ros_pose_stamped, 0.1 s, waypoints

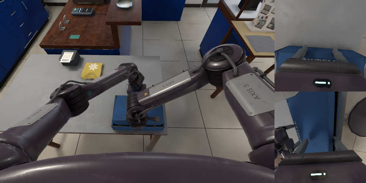R 394 -3 117, 40 -1 -92, -92 1 -40, 86. L 564 2 65, 18 -1 -98, -2 -100 0, 89. Base. Head 0 57. Camera 127 0 791, 54 0 -84, 0 -100 0
right_pose: {position: {x: 0.3941, y: -0.0033, z: 0.1168}, orientation: {x: -0.688, y: 0.696, z: -0.146, w: 0.144}}
right_gripper: {position: 0.0864}
left_pose: {position: {x: 0.5636, y: 0.0020, z: 0.0650}, orientation: {x: 0.996, y: -0.008, z: 0.088, w: 0.003}}
left_gripper: {position: 0.0895}
base: {forward: 0.0000, left: 0.0000, turn_left: 0.000}
head: {pan: -0.001, tilt: 1.000}

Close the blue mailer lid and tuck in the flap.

right_pose: {position: {x: 0.3947, y: -0.0033, z: 0.1087}, orientation: {x: -0.688, y: 0.696, z: -0.146, w: 0.145}}
right_gripper: {position: 0.0858}
left_pose: {position: {x: 0.5627, y: 0.0015, z: 0.0645}, orientation: {x: 0.996, y: -0.007, z: 0.093, w: 0.003}}
base: {forward: 0.0002, left: -0.0001, turn_left: 0.000}
head: {pan: -0.006, tilt: 0.999}
